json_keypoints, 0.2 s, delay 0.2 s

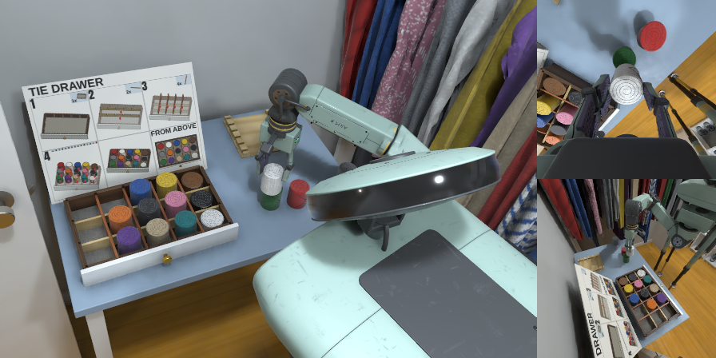R 561 -184 160, 0 0 -100, -91 -41 1, 52. Base. Camera -74 469 1056, 49 -50 -72, -61 -78 12
{"arm": {"points": [561.9, -183.4, 279.6, 594.3, -169.0, 159.4, 528.5, -199.0, 159.8]}, "base": [0.0, 0.0, 0.000]}

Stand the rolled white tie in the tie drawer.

{"arm": {"points": [616.7, -95.2, 279.1, 646.1, -81.8, 159.2, 587.6, -108.5, 159.1]}, "base": [0.2, 0.0, 0.000]}
